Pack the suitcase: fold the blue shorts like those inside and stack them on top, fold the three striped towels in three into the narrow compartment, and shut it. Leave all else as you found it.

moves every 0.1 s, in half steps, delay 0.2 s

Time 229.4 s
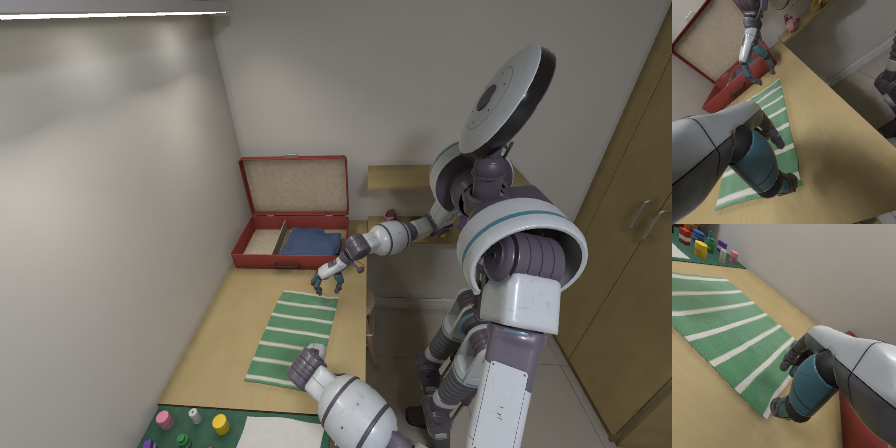C534 R481749486491600500401491492050t522523653i530593654m506593654e609712549 L472749391490600500499500400031t522477653i522406654m509445592e558701293

R503444503 L503444497
R502450502 L503452497500500498500
R502462502 L502464498
R502474500 L500474498
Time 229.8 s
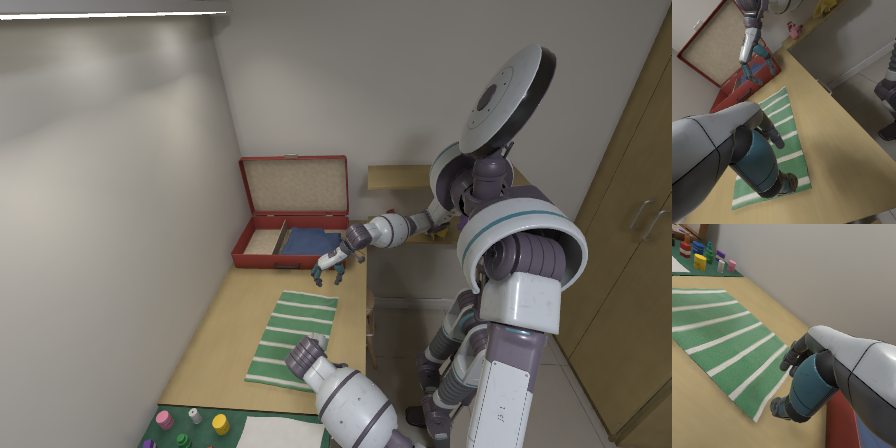C534 R481736486491600500401491492050t522523653i530593654m506593654e606710552 L473736391490600500499500400031t522477653i522406654m509445592e555697290

R502488500 L500488498
R500496500
hold
hold
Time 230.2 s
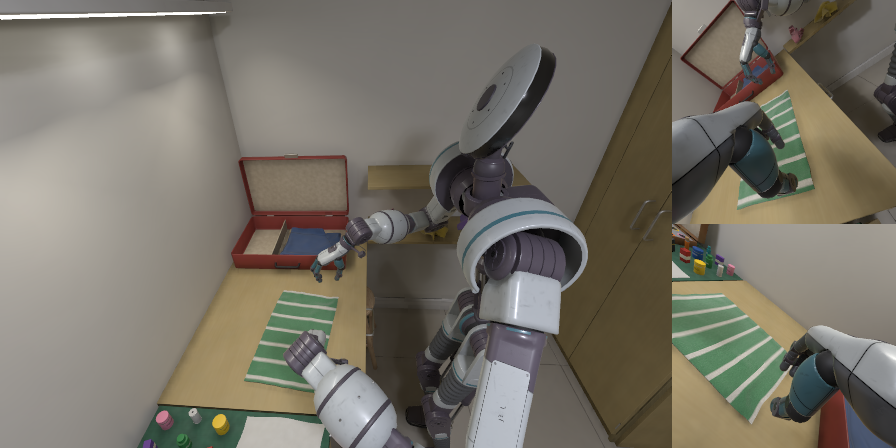C534 R482733486491600500401491492050t522523653i530593654m506593654e605709553 L473733390491600500499500400031t522477653i522406654m509445592e554696289

hold
Re508514481
Re516532456
Re519542443
R500502498500500500500e518544438
Re516542436
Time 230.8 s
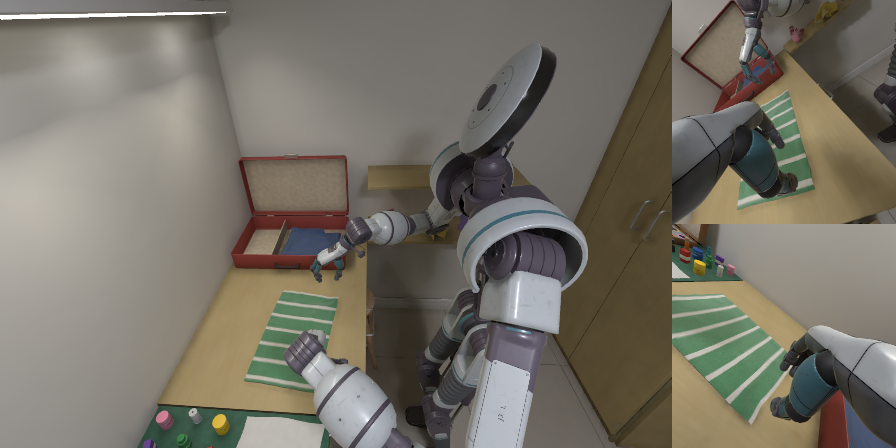C534 R482733486491600499401491492050t522523653i530593654m506593654e606712549 L473733390491600500499500400031t522477653i522406654m509445592e554696289

Re513538433
Re513536431
Re510536428
Re508534426
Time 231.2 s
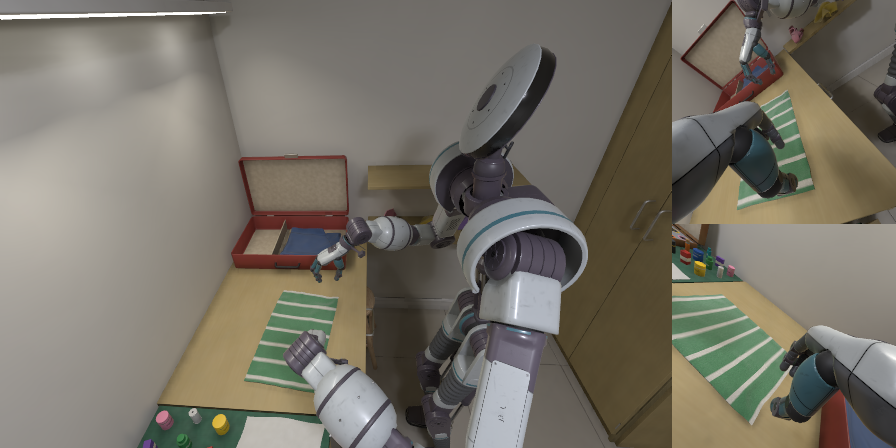C534 R482733486491600499401491492050t521523653i530593654m506593654e611723531 L473733390491600500499500400031t522477653i522406654m509445592e554696289

Re506532426
R500498500e503528425
R502502500e503524433
Re500512461
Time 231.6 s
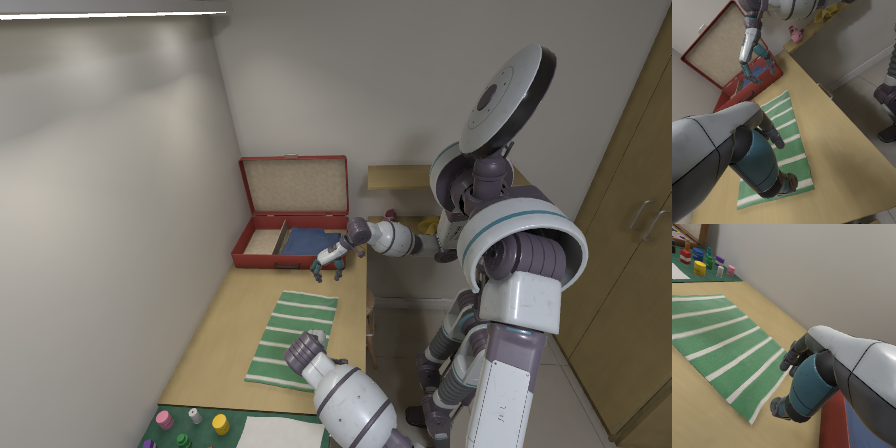C534 R482733486490600499401490492050t522523653i530593654m506593654e612728519 L473733390491600500499500400031t522477653i522406654m509445592e554696289

hold
L500498502
hold
hold
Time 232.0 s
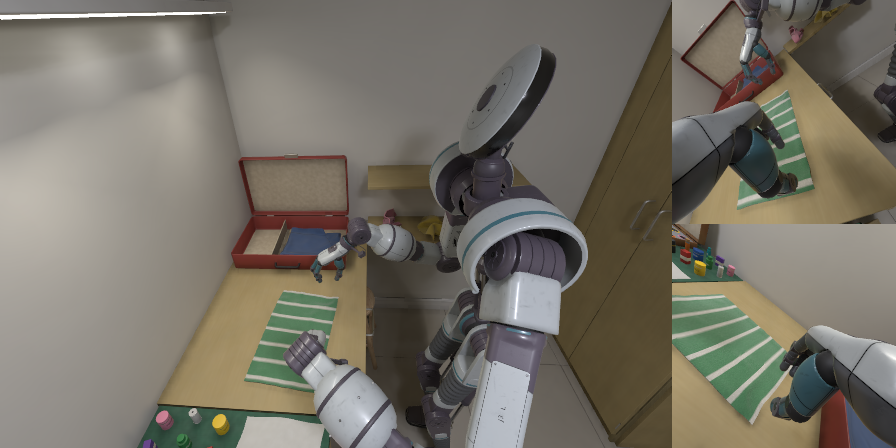C534 R482733486490600499401490492050t522523653i530593654m506593654e612732510 L473733390491600500499500400031t522477653i522406654m509445592e554696289

hold
Lt500502500i500498501m500500502
Lt499511502i501488502m499498519
Lt499524501i502479502m497476547
Lt500528500i507471499m496448557
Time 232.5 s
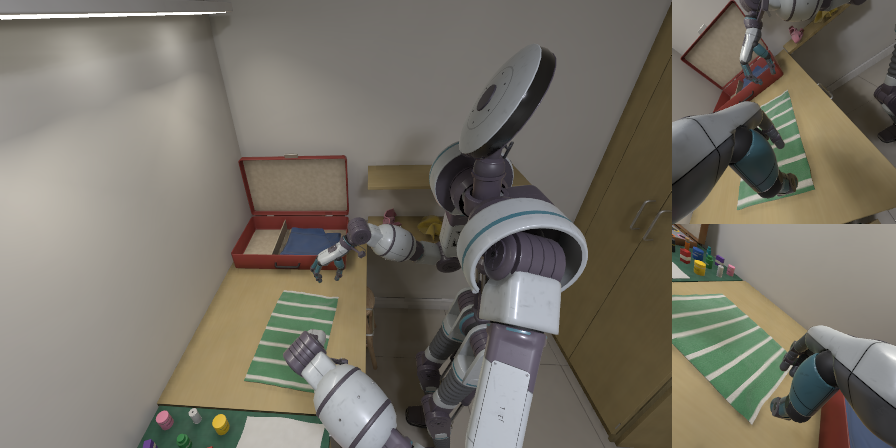C534 R482733486491600499401491492050t522523653i530593654m506593654e612732510 L473733390491600500499500400035t521480654i522402655m509446597e554696289

Lt501523498i507477497m498437540
Lt501515497i506486497m500452515
Lm501475501
Lm500485500
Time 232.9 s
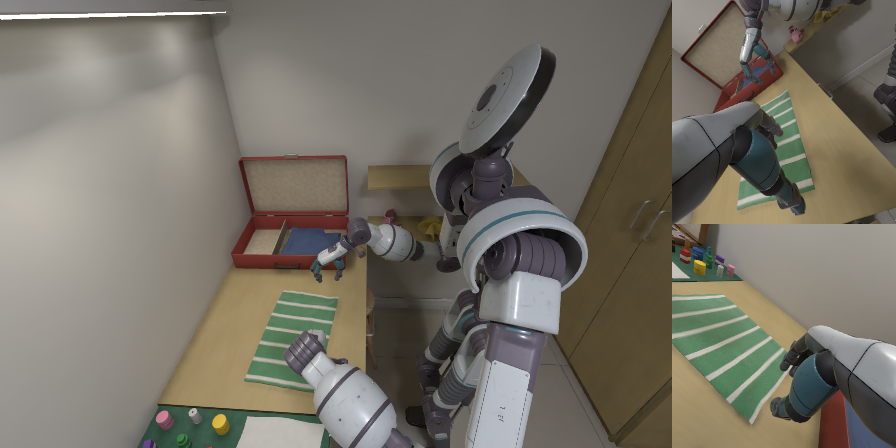C534 R482733486491600499401491492050t522523653i530593654m506593654e612732510 L473733391491600500499500400105t522508654i528374654m505391654e554696289

Lm500491500
hold
hold
hold
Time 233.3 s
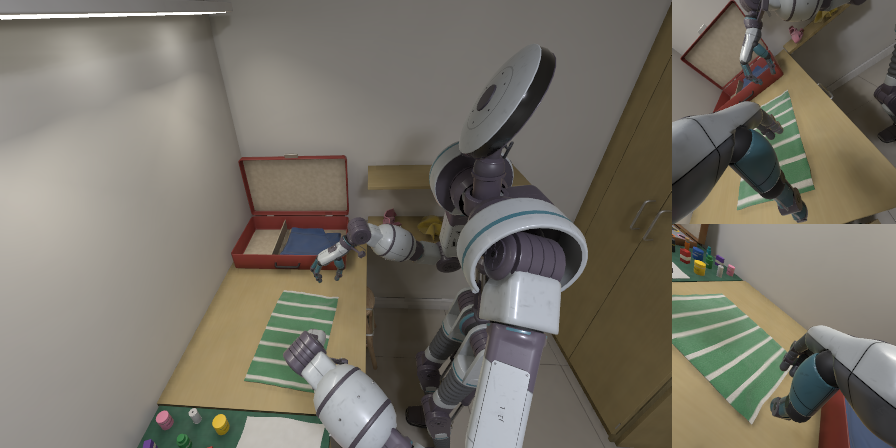C534 R482733486491600499401491492050t522523653i530593654m506593654e612731510 L473733391491600500499500400119t522513652i530371654m506370654e554696289

hold
R500500500500494500500t500501500m500499500 L487500511t499495501i500504501m500502500
R500500498500490500500t500505500i500496500m500496500 L474500525t499491501i500508501m500505500
R500502500500486500500m500495500 L458500540498502498500t500489501i500511501m500508500
R500502500500480498500t500505500i500496500m500495500 L450500550499504496500t500489500i500511500m500510500
R502502500498478498500t499500500i499500500m500499500 L442500559500504498500t500489500i500510500m500511500
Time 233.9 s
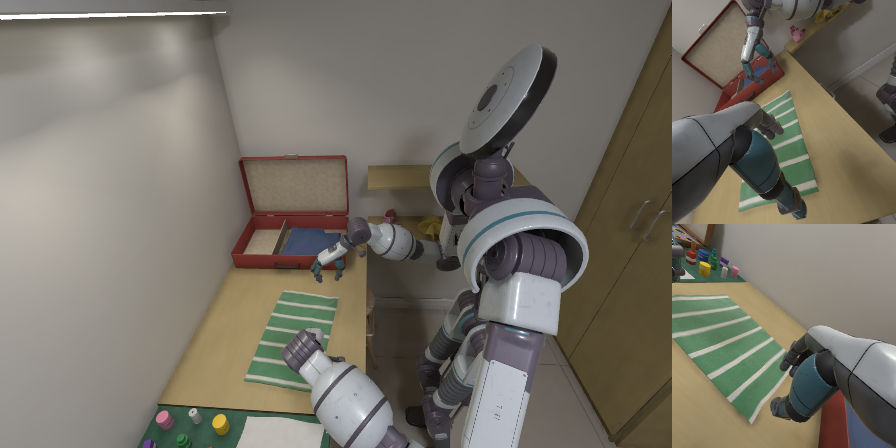C534 R482733486490600499401490487045t522525653i530591654m506591654e612730514 L469733394491600500499500400111t521507653i530377655m506373654e548698295

R502502498498476500500t500505499i500497499m500499499 L440502565500504498500t500489500i500510500m500511500
R502504498500474500500t499500500i500499500m500499500 L442502567498504498500t500489500i500510500m500511500
R502504498500474500500t500501500m500499500 L445500570498504498500t500489500i500511500m500511500e437512578
R502506498498474500500t500505499i500497500m500498500 L447502572500504498500t500489500i500511500m500511500
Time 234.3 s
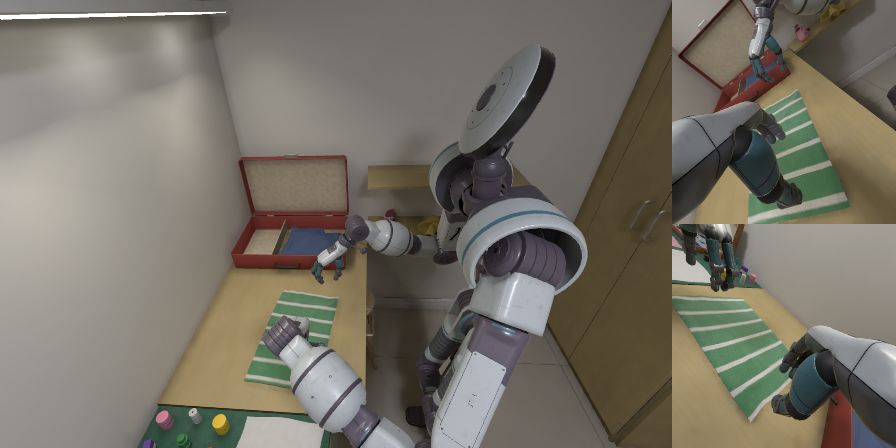C534 R482733486491600498404491473040t521528653i530589654m506588654e611728520 L458733405494600500496500400087t521495653i530389655m506385654e537701306

R500508498498472498500t500500501i500500501m500500501 L451502573500504498500t500490500i500511500m500511500
R500506498500472500500t500501500i500499500m500499500e486482534 L454502576500506498500t500491500i500511500m500511500
R500508498500472500500t500497500m500501500 L458504579500506498500t500491500i500511500m500511500
R502512498498472498500t500499500 L466504580500504498500t500492500i500505500m500511500
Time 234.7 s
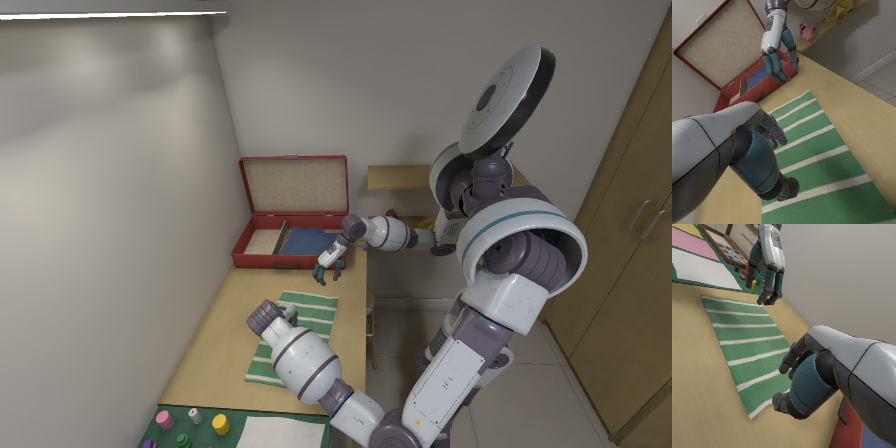C534 R483735485492600497412492454034t521532653i530586654m506586654e609724530 L447734421497600500493500400061t522482653i530403655m506399654e524702323

R502514500498470498500 L471504582500504498500t500498500i500504500m500505500
R500514500498470500500 L479506585500504500500t500498500m500504500
R500514500498470500500 L485506587500504500500i500503500m500501500
R500514498500472500500 L491508588500504500500t500494499i500505499m500502500
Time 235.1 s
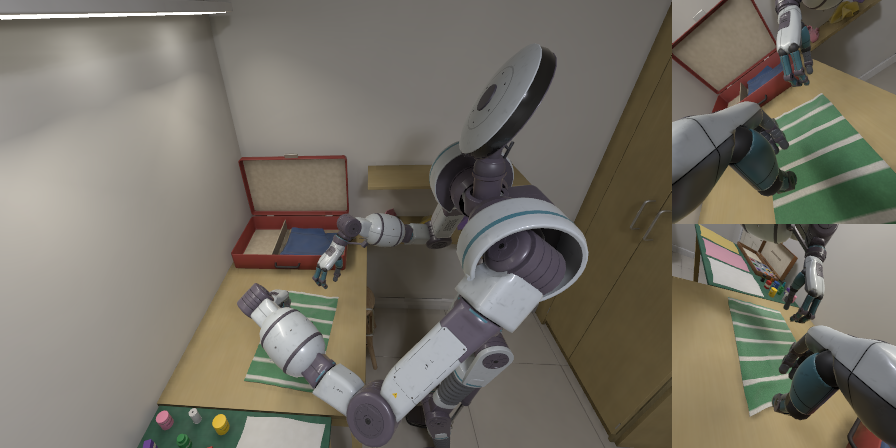C534 R483737484494600496426493433037t521529653i530587654m506587654e605719539 L438735441500600500488500401041t522473653i530412655m506412654e511700344

R500514500500476500500 L494510589500504502500t500498500i500499500m500501500
R500514500500478498500e483494511 L497510587500504502500i500498500
R500514500500478498500 L497512585500504502500
R500516498498478500500 L497514585502504502500
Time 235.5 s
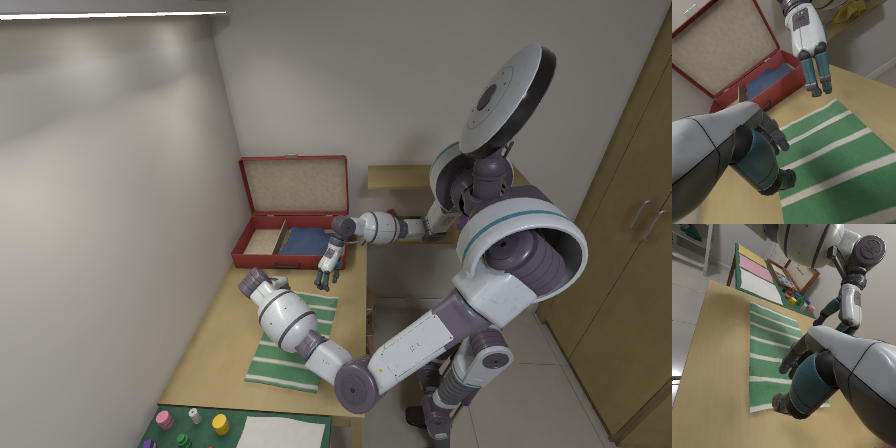C534 R483741484495600495441493420037t521529653i530587654m506587654e601716544 L436737460500600499485499401035t522470653i530415654m506413654e506698360

R500516500500478500500 L499518586502504502500
R500520500500478498500 L501522586500504500500
R500520500500476498500 L500526584500504500500
R500524500500472500500 L501536576502504502500
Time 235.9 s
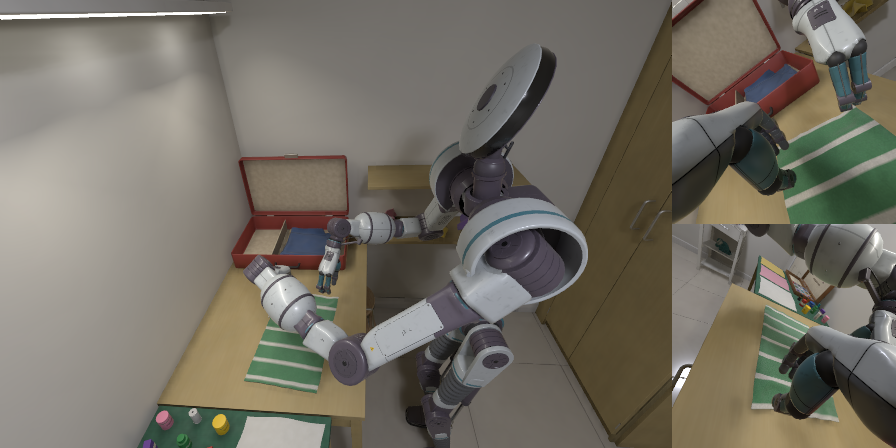C534 R483744484496600495455493411037t521529653i530587654m506587654e597714546 L436741479500600499481499402037t521471653i530413655m506413654e503696377

R500530500500470500500 L503544562502506502500e494484552
R498540500500478498500 L502550537e487478524
R498548500500490498500 L499552514e485480503
R500544500 L498550500e493494496
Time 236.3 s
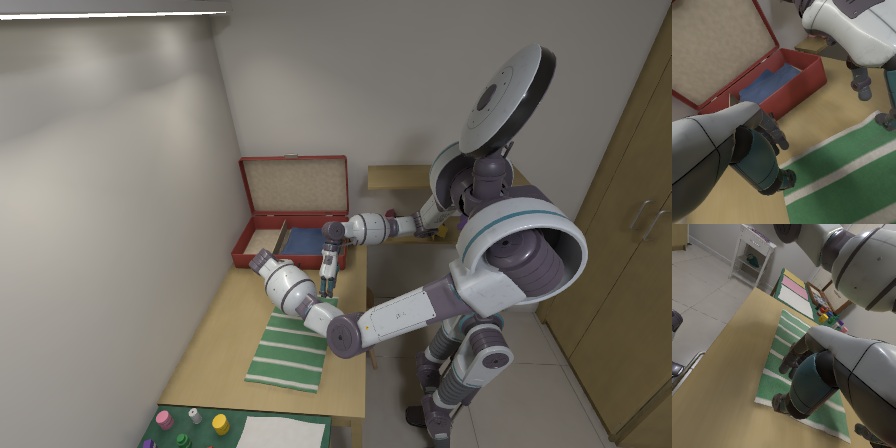C534 R484749484497600494473494404037t521529653i530587654m506587654e593713548 L436748494500600499478499402037t521471653i530413655m506413654e502693388

R502532500 L499536496e495498495
R500516500 L500518498e497498495
R500504500
hold
